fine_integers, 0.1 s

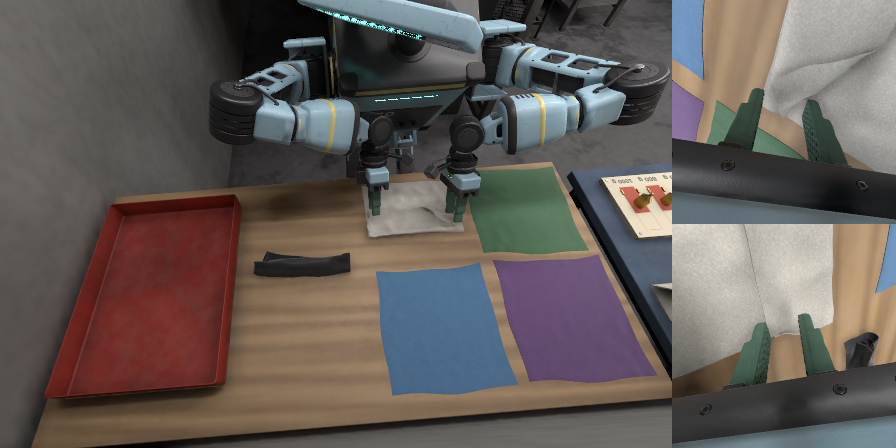R 403 -100 886, 48 0 -88, 87 9 48, 28. L 440 103 885, 46 0 -89, -88 -9 -46, 38. Base. Camera 863 -209 1597, -51 0 -86, 7 100 -4
40337,-10020,88582,18453,20156,4786,2770,44010,10271,88521,-20515,18728,-4999,3774,0,0,0

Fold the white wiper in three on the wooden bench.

39961,-10035,88918,18935,20495,4213,2770,44388,10059,88285,-21234,19561,-3715,3774,0,-6,0
